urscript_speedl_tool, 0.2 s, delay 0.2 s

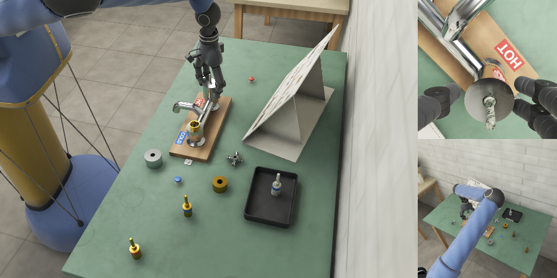R -20 779 1005, 0 100 0, -47 0 88, 62, tips 0 -43 177, 15 42 178, -15 41 178. Base. Camera 894, -3 72 69, 100 3 0

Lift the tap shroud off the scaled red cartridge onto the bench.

speedl(in_tool([0.000, 0.000, 0.000, 0.00, 0.00, 0.00]), a=5)
rq_move(177)
set_thumb([0.000, -0.013, -0.002])
set_index([0.000, 0.020, -0.002])
set_middle([0.000, 0.017, -0.002])
set_base([0.000, 0.000, 0.00])
